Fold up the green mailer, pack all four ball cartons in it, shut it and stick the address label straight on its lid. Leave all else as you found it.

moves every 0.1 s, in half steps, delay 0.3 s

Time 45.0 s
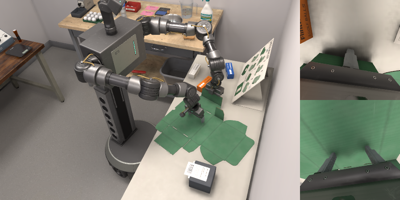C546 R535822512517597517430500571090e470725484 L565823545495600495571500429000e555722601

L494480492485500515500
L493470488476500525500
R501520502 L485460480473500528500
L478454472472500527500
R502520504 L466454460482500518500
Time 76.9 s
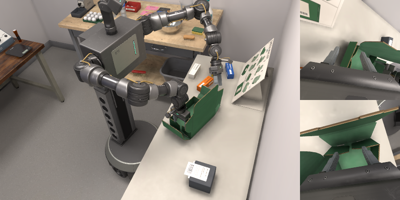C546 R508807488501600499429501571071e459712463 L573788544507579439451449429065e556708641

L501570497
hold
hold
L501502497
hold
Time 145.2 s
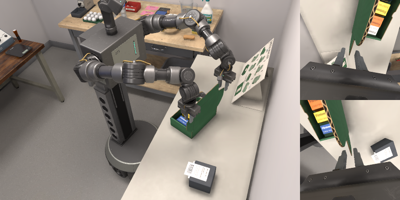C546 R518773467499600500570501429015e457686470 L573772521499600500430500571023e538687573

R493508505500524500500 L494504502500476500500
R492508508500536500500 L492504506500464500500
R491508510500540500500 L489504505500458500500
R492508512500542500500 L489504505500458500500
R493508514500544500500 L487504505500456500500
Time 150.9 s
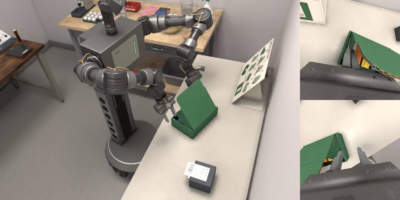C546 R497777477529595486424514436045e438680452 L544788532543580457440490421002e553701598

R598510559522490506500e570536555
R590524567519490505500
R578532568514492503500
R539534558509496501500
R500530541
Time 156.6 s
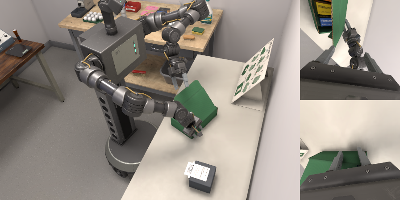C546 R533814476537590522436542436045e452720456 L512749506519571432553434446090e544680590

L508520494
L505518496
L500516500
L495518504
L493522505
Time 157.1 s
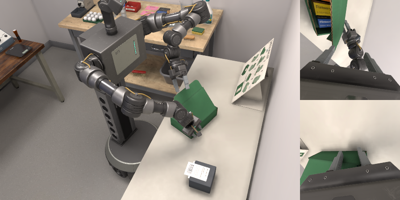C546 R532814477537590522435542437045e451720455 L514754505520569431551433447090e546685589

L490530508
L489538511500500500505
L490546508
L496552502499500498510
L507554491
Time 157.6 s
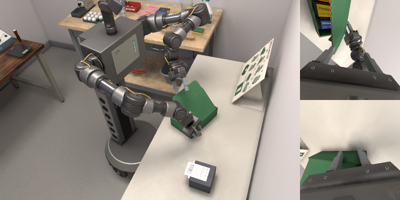C546 R532813477537590522435542436045e451720455 L512758507519570431552433447090e546688588

L515556483e510556492
L524556475
R501500502 L522552476495498498485
L518542482
L514538488497500499460
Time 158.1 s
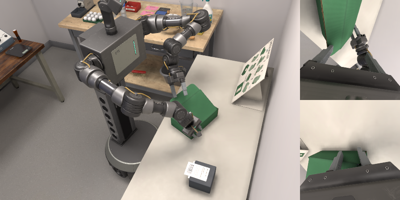C546 R532813477537590522435542436045e451720455 L511770508519571432552434446100e548697585

L513536488
L514532486499500498462
L515524485
L514516486500500500474
L512508487
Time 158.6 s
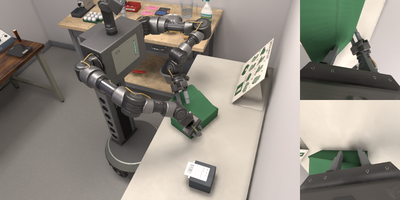C546 R532813477537590522435542437045e451720455 L515781503519570431552433447061e551711587

L510502487498500501486
L505500496494500496500
L498504505492500492500
L496504506493500494500
L497502503497500497500
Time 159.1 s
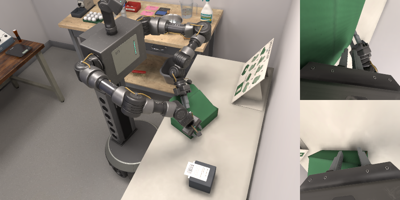C546 R532813477537590522435542437045e451720455 L519785500520570431552433447008e551716588

hold
hold
hold
L500480485500506500500
L502458469501510502540e500464494
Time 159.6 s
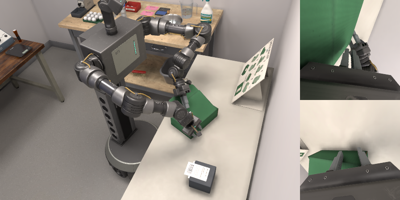C546 R532813477537590522435542437045e451720455 L519785500522566428549429450009e551719589

L505440470500508500540e495446493
L505430485500502500540
R495500498500506500500 L492416506500500500540
R493498499500510500500 L479408524500500500540
R493498499 L466410538500500500534
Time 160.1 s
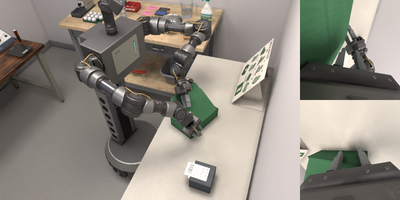C546 R532814477537590522435542437045e451720455 L519777496518566428547429447034e551713588

L460424545e477406501
L461446542
L469466534
L479486524
L488496513
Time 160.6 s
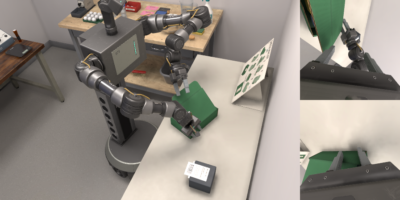C546 R531813476538590520432542440045e450720454 L513756503518566427547429447090e548692589

L494500507
hold
hold
hold
L490516508492500492500
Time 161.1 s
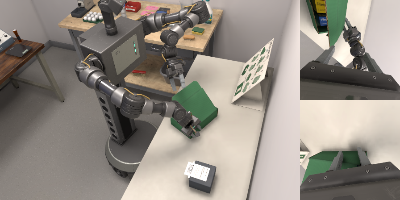C546 R531813476538590520432542440045e450720454 L509753508518567428547429447090e545684588

L483528516483502485500
L486528512484502487500
L498518501491502493500
L506514493
L508510492
hold
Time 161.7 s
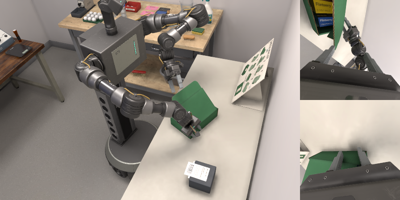C546 R531813476538590520432542440045e450720454 L506757510522559422542422453090e543687582

hold
hold
L499496503
L497494503
L497492503
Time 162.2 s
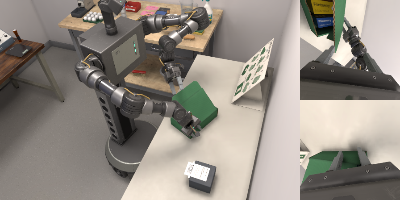C546 R531813476538590520432542439045e450720454 L507759509522558422541421453090e545691583

L499494498
L504500494
L506508493
L504514498499500498500
L499520503497500497500
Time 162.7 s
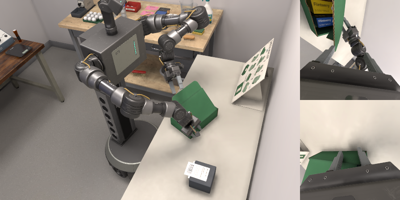C546 R531813476538590520432542440045e450720454 L507758509522558422541421453090e544689583

L496530506496500495500
L497540503496498495500
L500546500
L502548495
L509550490
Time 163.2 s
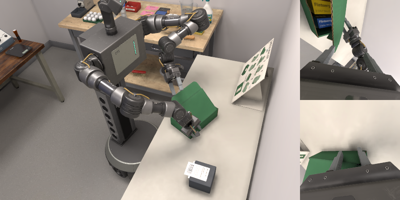C546 R531813476538590520432542439045e450720454 L506761509523557421540421454090e545693581

L513548484
L515532483
hold
hold
hold
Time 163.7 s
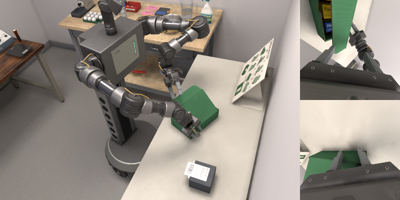C546 R531813475538590520432542439045e450720454 L506772510523558422540421454090e546704579

hold
L509516485500500500504
L518532475504500505495
L525538470506500508500
L525536472508500510467
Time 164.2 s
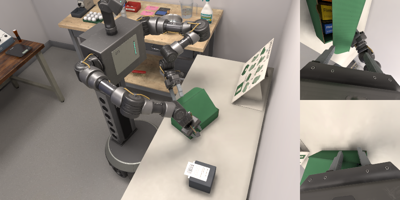C546 R531813476538590520432542439045e450720454 L507773509524556421539420455090e547708580

L521536476510500509500
L518532480510500509467
L516524481e501518508
L517518482501500502475e501514508
L515510485
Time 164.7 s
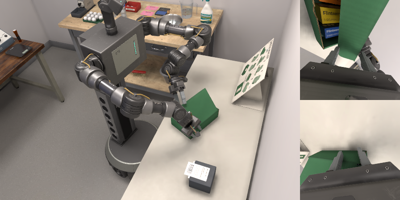C546 R531813476538590520432542439045e450720454 L512782503520564426544426449060e551722589

L514504486500500500490
L508502492497500497487
L503506501496500495500
L500508504497500497500
hold
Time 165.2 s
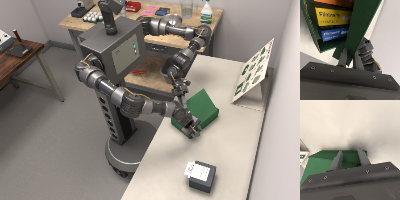C546 R531813476538590520432542439045e450720454 L515785500518566427546429447016e552724590

hold
hold
L500508504507500506513
L497514508513502512500
R502502495500504500500 L494516511519502514500
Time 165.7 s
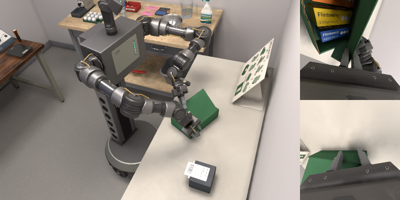C546 R531813476538590520432542439045e450720454 L515786500519564425545427449009e552727592

R500500485500508500500 L492520512519502516526
R479480459 L488528518519502516500
R454458437502502499489 L483536522519500516522
R442448422503502497500e427456439 L484534519513500510500
R443456424508504492500e422464441 L486528512506500504500
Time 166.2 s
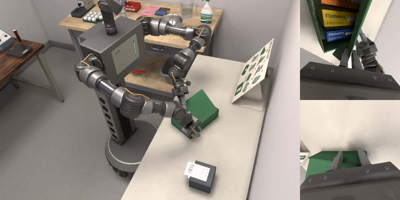C546 R531813475538590519431542441045e450720454 L514788501512572432550436441016e552724590

R455472428514510486500e417494445 L487528512503500503500
R469486430522514480500 L489526509503500503500
R474500431527516476500 L492522508504500505500
R476496430526516474500 L494510502504500505521
R474498433526518474500 L490510508509500507500
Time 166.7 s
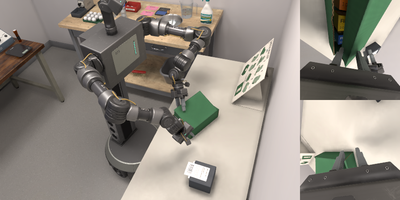C546 R519803458544587522431548446034e433712440 L511795506507579439554445436039e551726590

R474496431526518474500 L486512514513502512525
R474496431526518474500 L487518516515502511500
R473494429525516472500 L491522510513500510500
R473496429525516472500 L492528508510500509500
R473496429526518474500 L494530507508500508500e497510499
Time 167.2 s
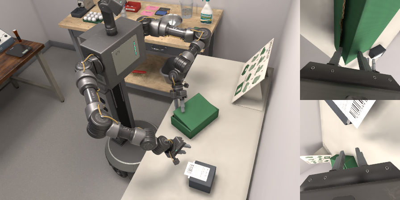C546 R512803440565569532438572470034e411725431 L508799508502583444557453432054e551727589

R473494429526518474500 L497528503506500504500
R474494431526518474500 L499524503503500503500
R475496439521514478500 L499520503
R482498451518512482500 L500514500
R488496466512508487500 L500508500
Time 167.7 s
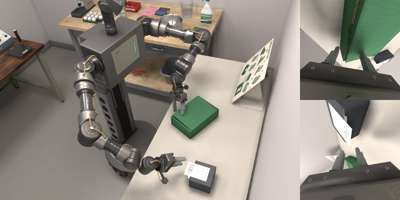C546 R505801422583545533454589497034e397738430 L507806510497587450559462429064e550729588

R492498480507506491500
R497498488504504494500 L500494500
L501480502
L507450501502500499500
L517426504506500500460
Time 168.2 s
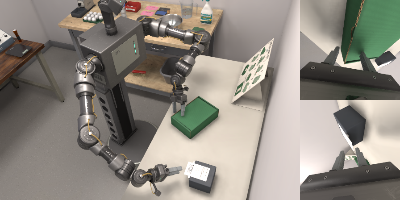C546 R501800411591528530467594513034e394748432 L507808510496587451559462429064e550731588

L542434513514498498460
L570458523523496499460
L592478529530496499460
L597486531532496498470e502452506
L597492531532496498500e495454493
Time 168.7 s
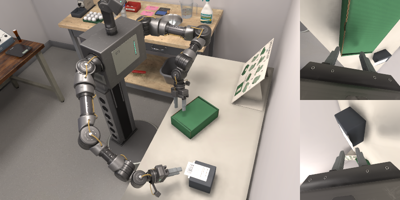C546 R501800410592526530469594514034e394749432 L510797511497589455560465428054e551721588

L592492529532496498500
L592490529532494498500e486456476
L592486529529494497500e481448469
L575490525524496496500e481458469
L553494519518498497500e482468471
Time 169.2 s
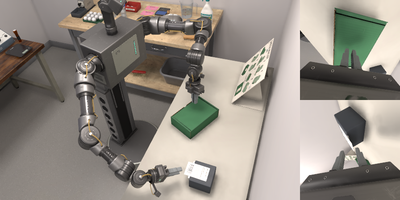C546 R501800410592526530469594514034e394749432 L534793519499598480562485423009e551709589

L527496508e488480481
L510498503e494490492
L500498500500500500500
hold
hold
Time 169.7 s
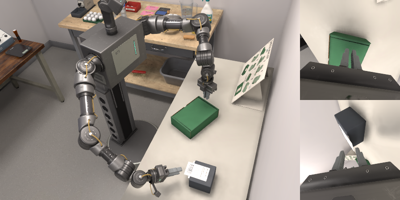C546 R501800410592526530469594514034e394749432 L551791524501600498564498423009e547700582

R522506511
R543512519500498500500
R552514522
R545512514 L503502501
R532508510
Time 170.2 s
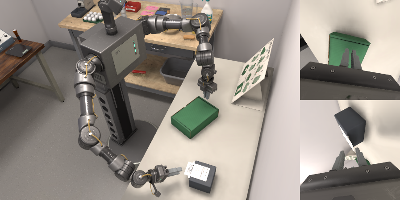C546 R502801411592526529469594514034e395749433 L551791524501600498564498423009e547700582

R520506507
R510502503
R503500503
hold
R500500500500500500466
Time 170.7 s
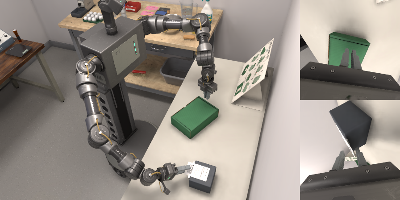C546 R512803414592526530468594514034e405752436 L551791524501600498564498423009e547700582

hold
hold
hold
hold
hold
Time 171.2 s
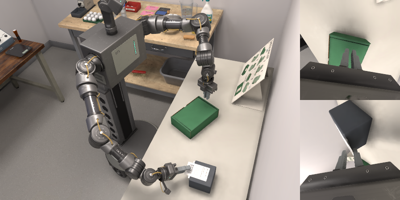C546 R512804415591526531468594514014e405753436 L551791524501600498564498423009e547700582

hold
hold
R500494500502500506500
R500478500503500507500
R498440501505500513500
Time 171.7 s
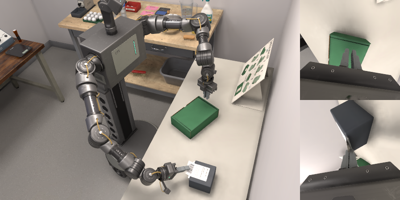C546 R512803415592525530470594513000e405753436 L551791524501600498564498423009e547700582

R494408507508500518500
R493400525508502520500
R496420549508506518500e462422475
R506454578505510513500
R514482598502514506500
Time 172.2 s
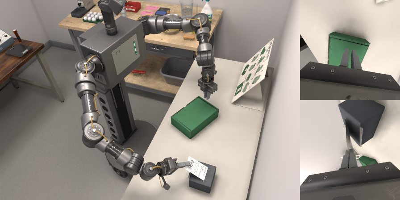C546 R512790415589533531460590518000e401742431 L551791524501600498564498423009e547700582

R517498610501514502500
R516498612500514500500
R514498613499514498500
R514498613499516498500e518516506
R516500612500516500500e534514508
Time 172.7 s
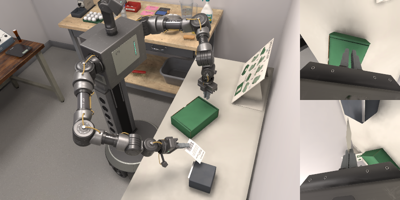C546 R514782437589539523456586525000e393733428 L551791524501600498564498423009e547700582

R517498610500516500500
R515500611500514500500
R515498611502516499500
R515500611500516500500
R515500611500516500500e582536536
